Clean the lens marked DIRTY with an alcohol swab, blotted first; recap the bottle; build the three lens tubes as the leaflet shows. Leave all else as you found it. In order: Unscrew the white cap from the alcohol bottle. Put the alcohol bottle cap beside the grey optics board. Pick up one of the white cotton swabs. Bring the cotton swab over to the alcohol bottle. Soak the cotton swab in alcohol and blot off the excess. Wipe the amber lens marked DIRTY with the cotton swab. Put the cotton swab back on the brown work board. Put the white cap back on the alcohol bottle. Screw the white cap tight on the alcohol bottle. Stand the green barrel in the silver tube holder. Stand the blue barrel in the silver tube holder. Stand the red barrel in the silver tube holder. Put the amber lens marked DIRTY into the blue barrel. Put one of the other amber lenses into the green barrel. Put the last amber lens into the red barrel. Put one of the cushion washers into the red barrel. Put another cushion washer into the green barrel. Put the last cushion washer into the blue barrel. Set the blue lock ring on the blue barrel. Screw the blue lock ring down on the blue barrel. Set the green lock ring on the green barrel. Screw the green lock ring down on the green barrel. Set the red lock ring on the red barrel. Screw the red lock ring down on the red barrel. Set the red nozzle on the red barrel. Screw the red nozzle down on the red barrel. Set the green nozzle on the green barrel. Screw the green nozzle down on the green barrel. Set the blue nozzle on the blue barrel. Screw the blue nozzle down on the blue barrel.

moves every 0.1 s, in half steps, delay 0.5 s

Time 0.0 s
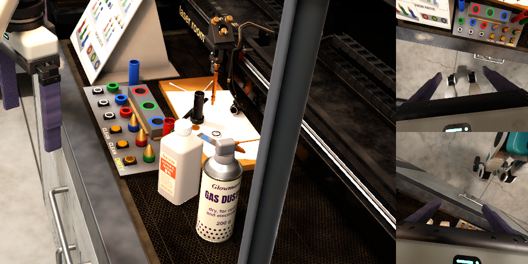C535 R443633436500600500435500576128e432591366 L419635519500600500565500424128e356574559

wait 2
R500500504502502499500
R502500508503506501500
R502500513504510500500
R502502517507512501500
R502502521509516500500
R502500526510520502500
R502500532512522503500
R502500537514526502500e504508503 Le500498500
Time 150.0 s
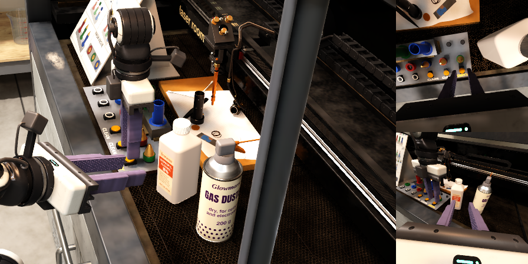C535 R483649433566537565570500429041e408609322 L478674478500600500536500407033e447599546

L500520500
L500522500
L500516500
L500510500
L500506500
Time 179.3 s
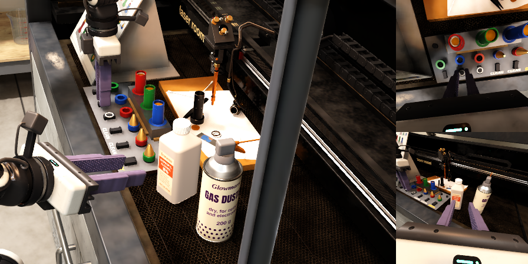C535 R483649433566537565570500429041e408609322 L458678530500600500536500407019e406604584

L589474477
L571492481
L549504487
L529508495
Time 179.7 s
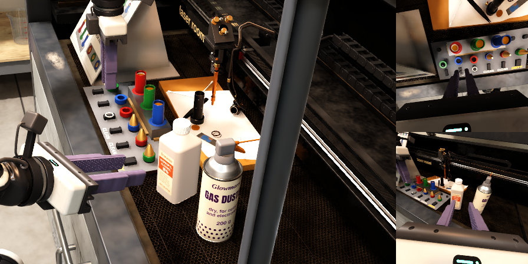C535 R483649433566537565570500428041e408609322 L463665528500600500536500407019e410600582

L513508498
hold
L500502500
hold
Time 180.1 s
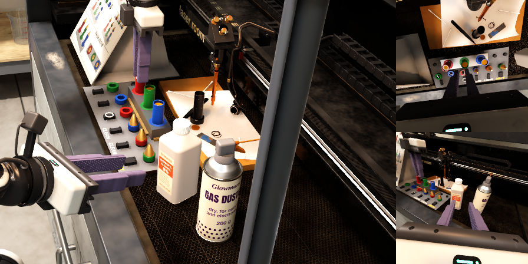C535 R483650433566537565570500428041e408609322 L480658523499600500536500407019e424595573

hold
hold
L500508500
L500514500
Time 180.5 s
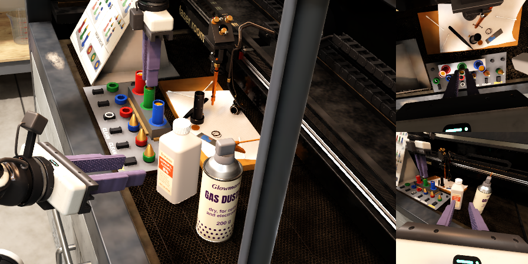C535 R483649433566537565570500429041e408609322 L484659523500600500536500407019e427596571

L500514500
L500508500
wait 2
L500500500500500500510
L500500500500500500508
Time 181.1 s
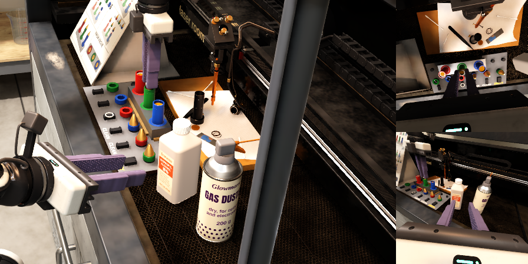C535 R483649433566537565570500429041e408609322 L484660523500600500536500407019e427596571

hold
hold
hold
hold
hold
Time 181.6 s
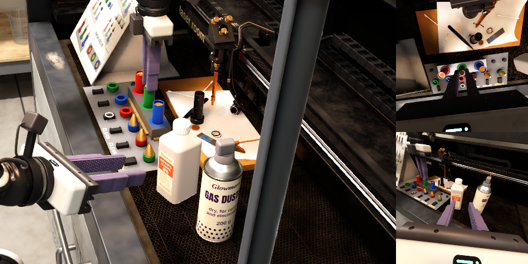C535 R483649433566537565570500429041e408609322 L484662523500600500536500407019e427597571

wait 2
L500492500
L497486499
L481484494
L459488489500500500504
L436504482
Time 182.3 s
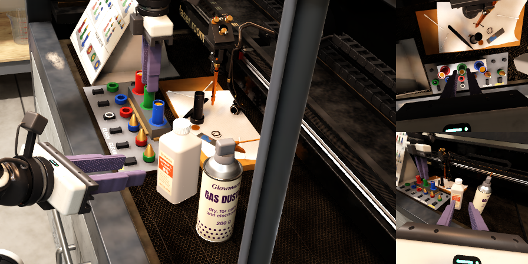C535 R483649433566537565570500429041e408609322 L484662523500600500536500407027e427597571

L420524477
L427544478e472510520
L444556485
L467552492
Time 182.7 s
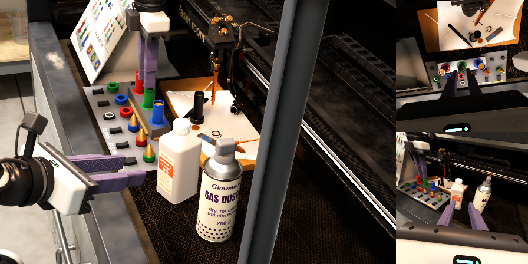C535 R483649433566537565570500429041e408609322 L481659522500600500536500407027e426596572

L485540496
L495526498
L499516498
L500508500
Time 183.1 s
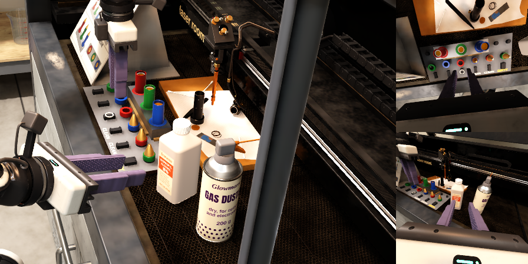C535 R483649433566537565570500429041e408609322 L466666518501600500536500407031e420598576

L500504500
L500502500
hold
hold
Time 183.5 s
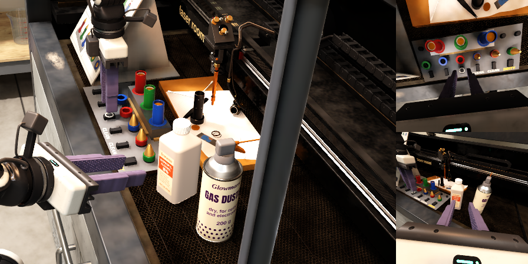C535 R483649433566537565570500428041e408609322 L463673517500600500536500407031e418601578

L500514500
L500526500
L500524500
L500514500
hold
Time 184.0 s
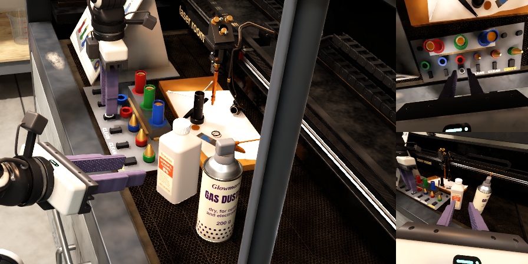C535 R483649433566537565570500429041e408609322 L463674517500600500536500407031e419601578

hold
L500500500500500500485
hold
hold
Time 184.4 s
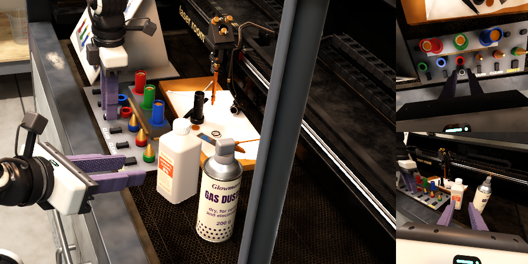C535 R483649433566537565570500429041e408609322 L463678517500600500536500407031e419603577

hold
hold
L500500500500500500495
hold
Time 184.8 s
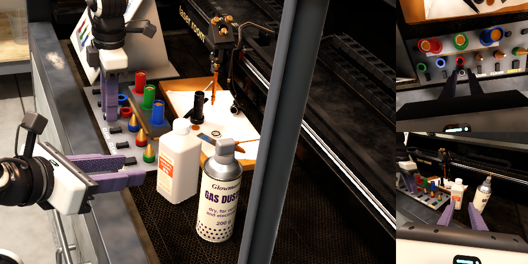C535 R483649433566537565570500429041e408609322 L463679517500600500536500407029e419603577

hold
L500488500
L500472500
L509448496
L522430491
L548428483e537466471
L574436477
L589456472
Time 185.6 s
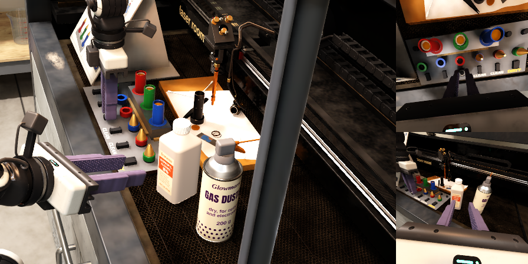C535 R483649433566537565570500429041e408609322 L463678517500600500536500407019e419603577

L590476469
L573494476
L552502483
L530508492
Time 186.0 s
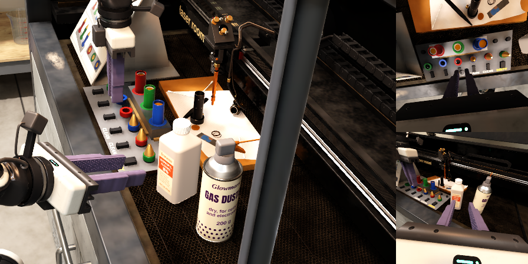C535 R483649433566537565570500428041e408609322 L466667515500600500536500407019e422598575

L513508496
hold
L502502499
hold
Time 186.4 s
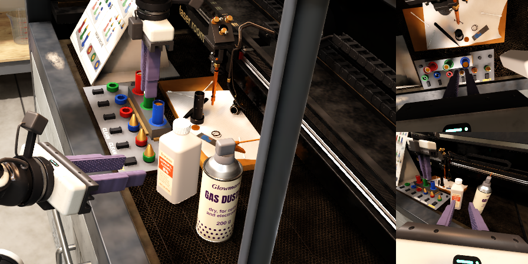C535 R483650433566537565570500428041e408609322 L486658508499600500536501407019e435594563

hold
hold
L500506500
L500512500
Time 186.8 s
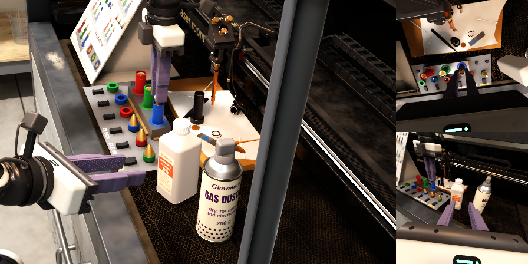C535 R483649433566537565570500429041e408609322 L490659507500600500536500407019e437595560

L500512500
L500508500
L500504500
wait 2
L500500500500500500510
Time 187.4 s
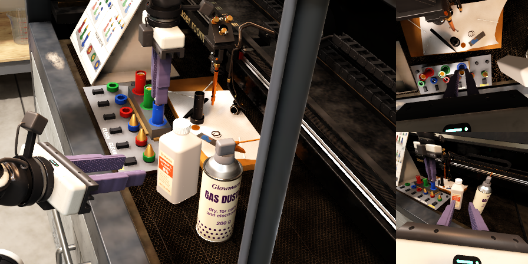C535 R483649433566537565570500429041e408609322 L490661507500600500536500407019e437595560

L500500500500500500508
hold
hold
hold
hold
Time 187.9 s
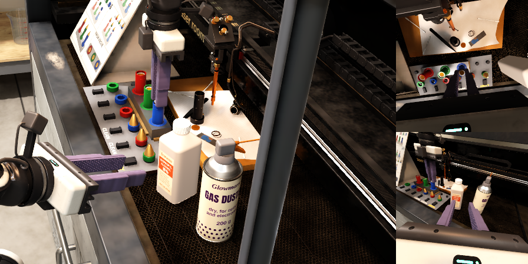C535 R483649433566537565570500429041e408609322 L490662507500600500536500407019e437596560

hold
hold
R500506522 L500492500
R499510547502500499500 L498486501500496500500
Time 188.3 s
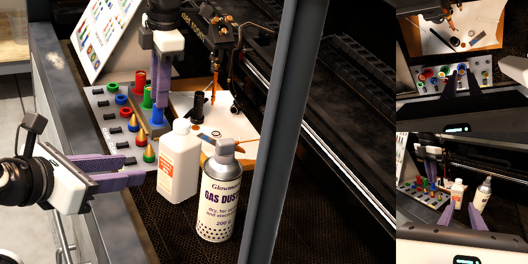C535 R483649433566537565570500429041e408609322 L490662507500600500536500407027e437596560

R499518576 L499484503500470500500
R499524598501500497500 L497488504500442500500e495486503
R497526613 L495490507500424500500e492486506
R496524615502500499500 L491490509500416500503e489490510
R497526617504500498500 L490492512500414500500e489492510
R499526616 L490494512500412500500e489492510
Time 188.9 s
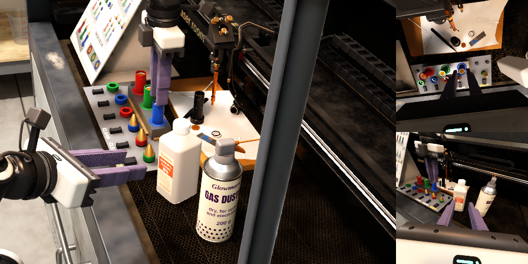C535 R483651440567537565570500428041e413611324 L490660507500600500540500408027e437595560

R498526614501502497500 L490496512500412500500
R497526613 L488496512500412500500
R496524600502500499500 L487496515500412500500
R497520581 L487498515498412501503
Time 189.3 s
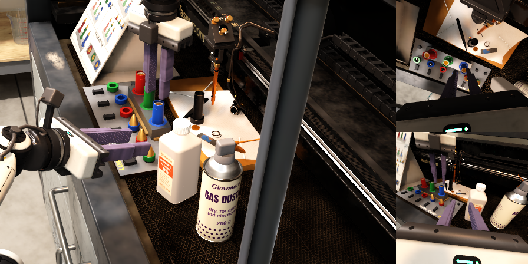C535 R483657464567535566570500429041e433622343 L489658509500600500584500446028e436593562

R499514556 L485498514498412501500
R499508534 L486498516500412500500e481492516
R500506518 L484500517500412500500e482490513
R502504508 L484500517500412500503
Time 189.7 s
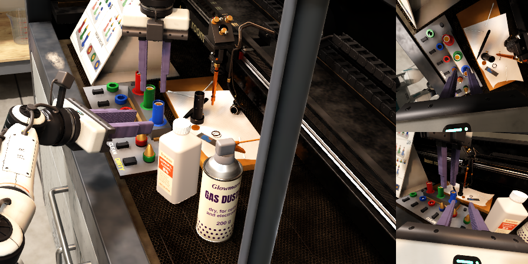C535 R483662490568533565569500428041e444632368 L486657512500600500600500510030e433591564

R500502504 L483502520500412500500
L482502522500412500500
L480504523500412500500
L478508524500414500504
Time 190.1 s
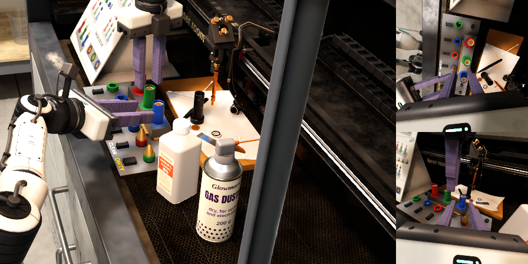C535 R483665501568533566569500428041e445636382 L483656515500600500572500569033e430591567

L477510527500428500500e470500521
L473514531501446502500
L462530541501470502500
L456550551
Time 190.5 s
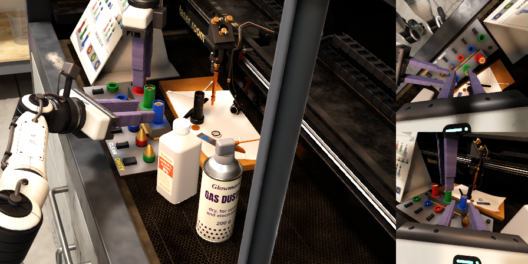C535 R483665502568533566570500428041e446636383 L479657520501600500513500599036e425591571

L465554542
L480548523
R502500499502500499500 L491536509
R500500500 L497522504
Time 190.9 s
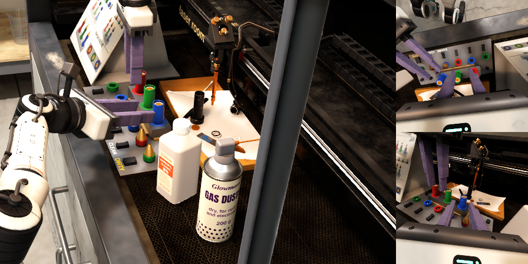C535 R483665501568533566570500428041e446636383 L474659526500600500465500594040e419592576

L500512500
L500506500
L500504500
hold
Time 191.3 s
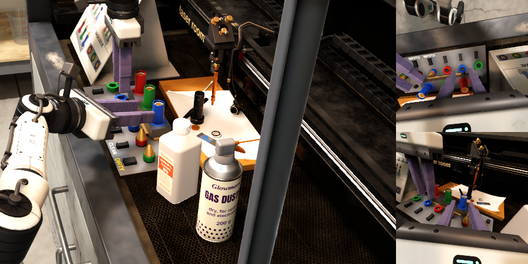C535 R483665501568533566570500428041e445636383 L467670534500600500464500593040e410597582

hold
hold
L500514500
L500526500
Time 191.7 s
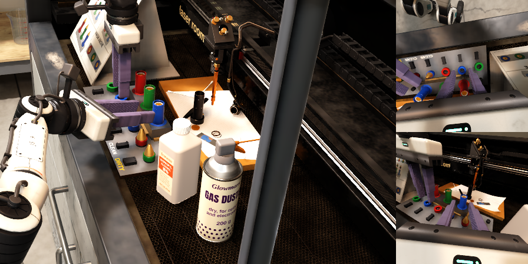C535 R483665501568532566570500428041e445637383 L467673534500600500464500593040e410599582

L500528500
L501520502
L500512500
L500508500
hold
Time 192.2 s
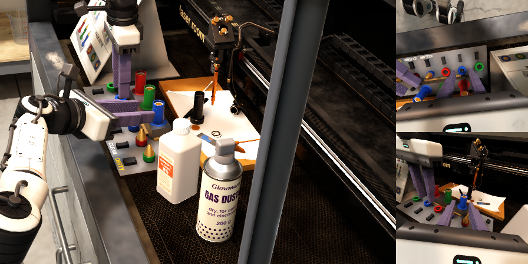C535 R483665501568532566570500428041e445637383 L467674534500600500464500593040e410599582

hold
L500500500500500500478
hold
hold
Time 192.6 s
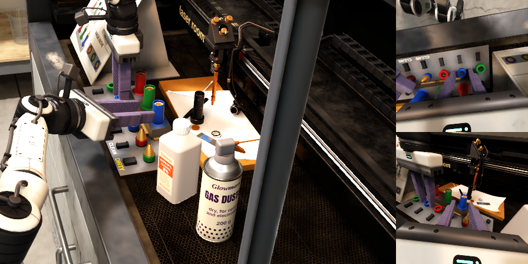C535 R483665502568532566570500428041e445637383 L467679534500600500464500593040e411600582

hold
hold
hold
R511508504
R520514508 L502498499
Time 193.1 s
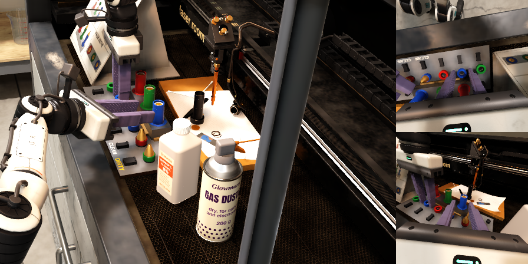C535 R483665502568532566570500428041e445637383 L467680534500600500464500593031e411600582

R527518518 L502492499
R529516528 L497482499500496500500
R527514529 L477470494499480498500
R522512523 L461460484500458500500
R514506515 L473452467498440501500e497480499
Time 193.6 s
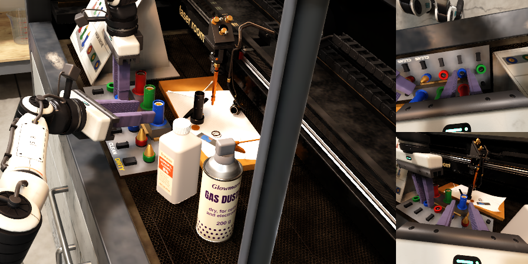C535 R483665502568532566570500428041e445637383 L467680534500600500464500593028e411600582

R509504509500500500469 L495450453499426503500
R504502505 L520454446499420503500
L538460441500420500500
L555464440500420500500
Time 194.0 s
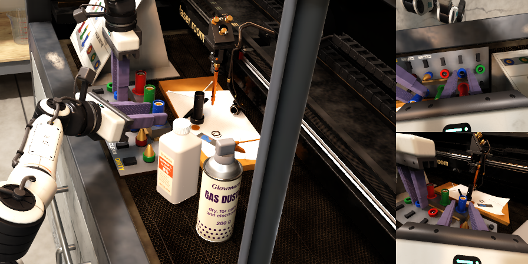C535 R490669507568532566570500428041e445638388 L465676533501600500458500591028e409600583

L567468441500422500500e570464443
L579474448497428499500
L584478457499436498500
L569486473499456498500
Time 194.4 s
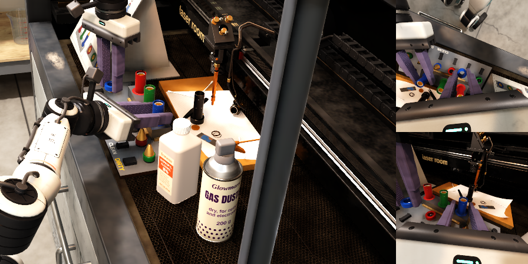C535 R493671509568532566570500428031e445638390 L464665524500600500418500557028e413595580

L550494484499478498500
R500500500 L531498496499492498500
L517500498
L507500501
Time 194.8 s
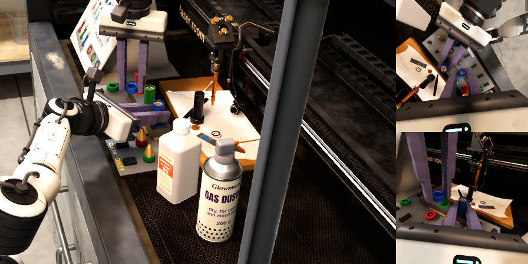C535 R493671509568532566570500428024e445638390 L478658511500600500400500503028e428588568

hold
hold
hold
hold
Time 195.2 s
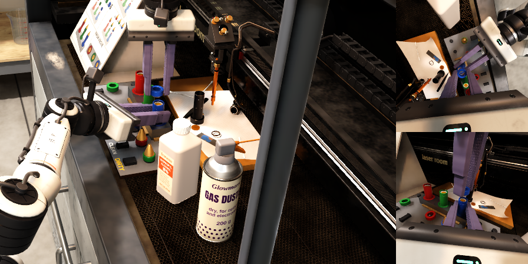C535 R493671509568532566570500428024e445638390 L489656507499600500402499481028e435586559

L498514501
L498528501
L498526501
L500516500500504500500
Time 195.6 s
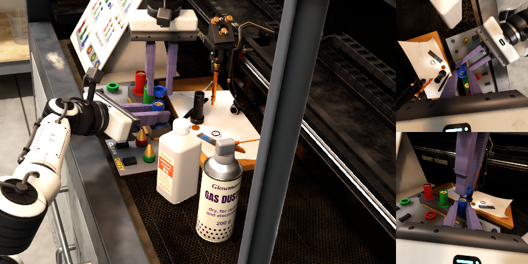C535 R493671509568532566570500428024e445638390 L490656507500600500402500481028e436587559

L500506500500530500500
L500502500500562500500
L500502500500590500500e499502503
L500502500500608500500
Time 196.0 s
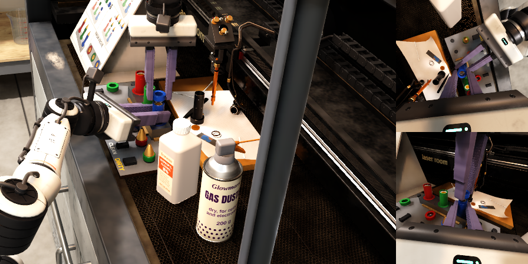C535 R493671509568532566570500428024e445638390 L490660507500600500402500481028e436588559

L498502501500614500500
L498502501500614500500
L498502501502616499500
L498502501502616499500
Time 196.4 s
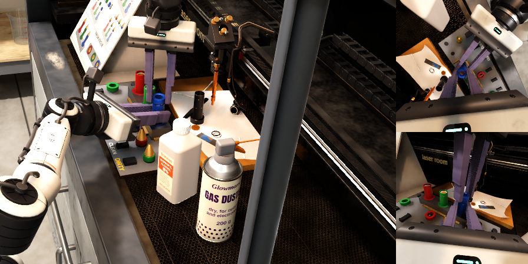C535 R493671509568532566570500428024e445638390 L490661507500600500401500513028e436589560

L499502503500614500500e500502500
L499502503500614500500
L501502502502616499500
L500502500502616499500
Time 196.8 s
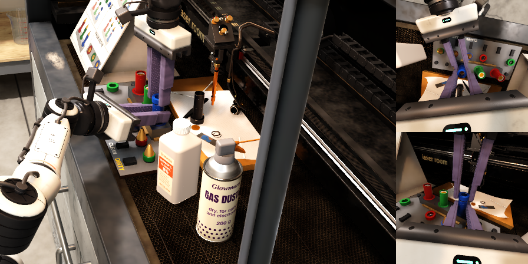C535 R493671509568532566570500428024e445638390 L490661507500600500436500577028e436591560

L501502502502616499500
L501502502502616499500
R500500500498500501500 L501502502502614499500e502502499
L501502502502614499500
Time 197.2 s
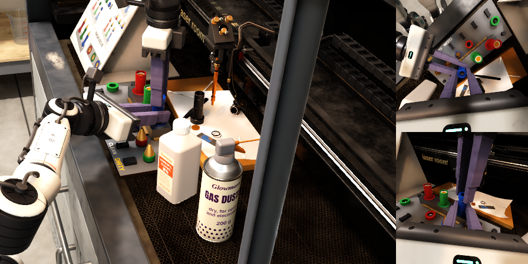C535 R493671509568532566570500428024e445638390 L490661507500600499529501596028e436592561

L501502502502616499500
L501502502502616499500
L501502502502614499500e500502500
L500502500500614500500
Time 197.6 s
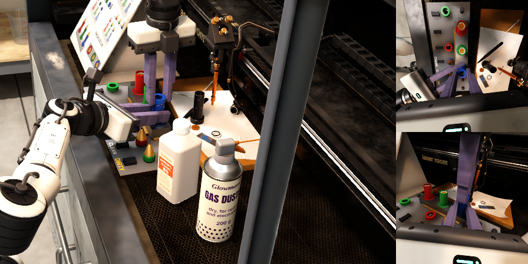C535 R493671509568532566570500428024e445638390 L490661507500600499592500538028e437594561

L500502500500616500500
L500502500502616499500
L500502500502616499500e500500500
L500502500500612500500
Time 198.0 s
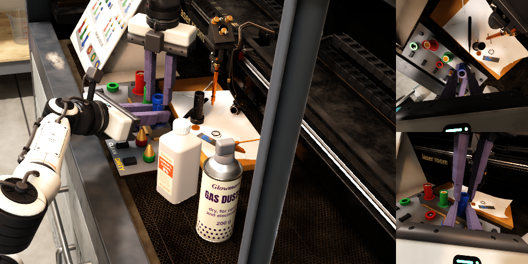C535 R493671509568532566570500428024e445638391 L490661507500600500589500454028e437596561

L500502500500598500500
L500502500502578499510
L500502500502544499508
L500502500500516500500
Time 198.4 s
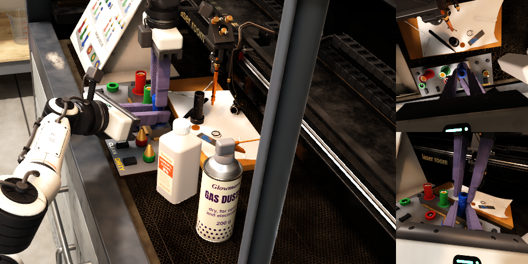C535 R493671509568532566570500428024e445638391 L490661507500600500522500402028e437597561

hold
hold
L500500500502498499500
L500498500502494499500
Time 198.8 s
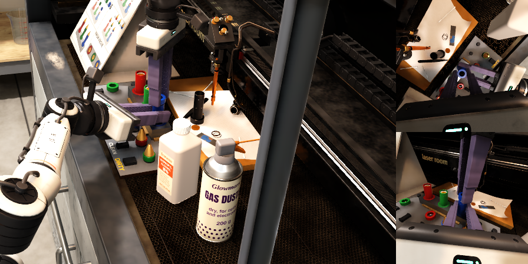C535 R493671509568532566570500428024e445638390 L490661507500600500457500410028e437597561

L500498500500468500500
L500500500500438500500
L500500500500412500500e498494501
L500500500500394500500
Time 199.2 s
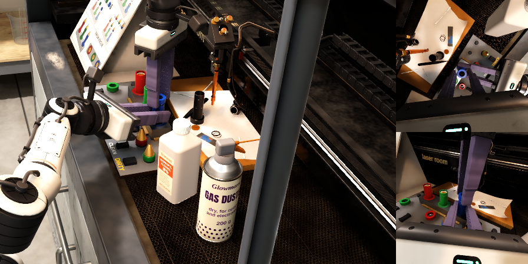C535 R493671509568533566570500428024e445637391 L490662507500600499454500411036e437598561

L500500500500388500500
L500500500498386501500e498494501
L500500500498386501500
L500500500500386500500
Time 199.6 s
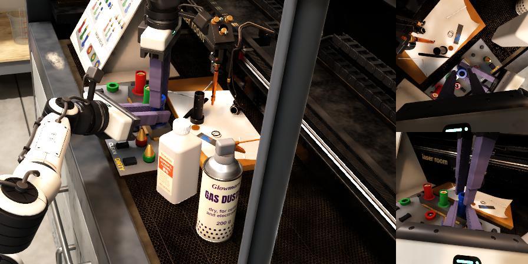C535 R493671509568533566570500428024e445637391 L490662507500600500485500401036e437597561

L502500499500386500500
L500498500499386498500e496490502
L500500500499386498500
L500500500500386500500
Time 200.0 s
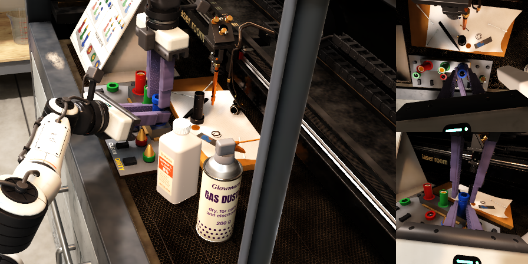C535 R493671509568533566570500428024e445637391 L490662507500600500564500424036e437596561

L500500500498386501500
L500500500500386500500e499490498
L500500500500386500500
L499500498500386500500
